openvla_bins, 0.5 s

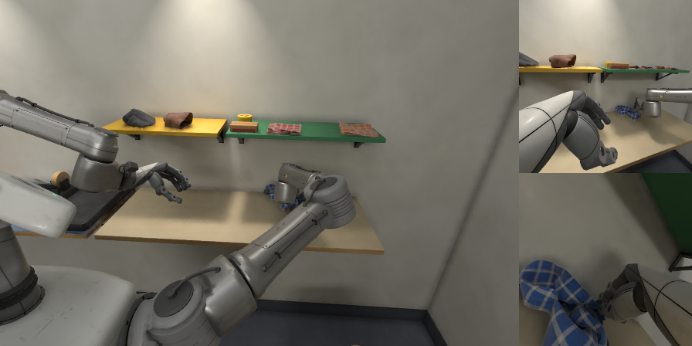R 169 90 1171, 24 54 80, 38 -81 44, 0, tips 18 48 134, 27 56 136, 6 51 133, -12 51 132. L -228 55 774, 64 63 44, -8 62 -78, 42, tips 14 -22 134, 25 -80 136, 6 -80 135, -11 -80 131. Base. Camera 622, 2 -91 -42

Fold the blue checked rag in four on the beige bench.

127 125 125 126 127 129 0 128 128 129 128 128 128 128 128 128 128 128 128 128 128 128 128 128 128 104 128 128 128 128 128 128 128 128 128 128 128 128 128 128 128
